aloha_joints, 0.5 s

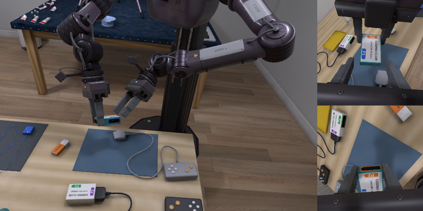R joints 63 -2 -57 47 -62 -29 -45, 630 119 101, 25 42 -87, -31 -82 -48, 44. L joints 64 53 -106 115 13 -58 -127, 556 144 109, 85 -5 -53, -34 -82 -46, 61. Torso joints 756. Camera 963 543 570, -67 -43 -60, -60 79 11
[1.124, 0.930, -1.846, 2.004, 0.228, -1.013, -2.218, 0.56, 1.101, -0.036, -0.995, 0.818, -1.079, -0.507, -0.787, 0.40, 0.756]

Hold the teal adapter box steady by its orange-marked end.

[1.087, 1.247, -1.901, 2.044, 0.151, -0.497, -2.164, 0.73, 1.028, 0.140, -1.071, 1.076, -0.870, -0.476, -0.963, 0.31, 0.756]
